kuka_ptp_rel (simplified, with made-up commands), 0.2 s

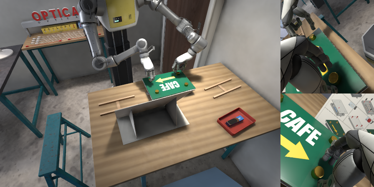R joints 30 12 -59 111 -4 -104 73, 531 6 100, 0 0 -100, 99 -14 0, 41, tips 14 22 134, 26 79 135, 7 79 135, -11 43 71. L joints 34 43 -28 96 89 -91 -67, 576 237 105, 0 0 -100, 30 95 0, 40, tips 14 -23 134, 25 -79 136, 7 -79 136, -11 -44 71. Torso joints 829. Base. Camera 1281 -440 819, -63 30 -71, 47 88 -4

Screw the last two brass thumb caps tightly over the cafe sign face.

R: PTP_REL {A1 -0.19, A2 2.85, A3 0.86, A4 3.72, A5 2.45, A6 1.44, A7 -3.82}
R: GRIP(56.2)
R: SET_thumb({thumb_x -1.0, thumb_y -4.1, thumb_z 0.0})
R: SET_index({index_x 0.0, index_y 3.7, index_z 0.0})
R: SET_middle({middle_x 0.0, middle_y 3.8, middle_z 0.0})
L: PTP_REL {A1 -2.10, A2 1.68, A3 2.40, A4 2.25, A5 -1.20, A6 2.83, A7 5.82}
L: GRIP(55.3)
L: SET_thumb({thumb_x 0.0, thumb_y 3.2, thumb_z 0.0})
L: SET_index({index_x 0.0, index_y -5.2, index_z 0.0})
L: SET_middle({middle_x 0.0, middle_y -4.9, middle_z -0.2})
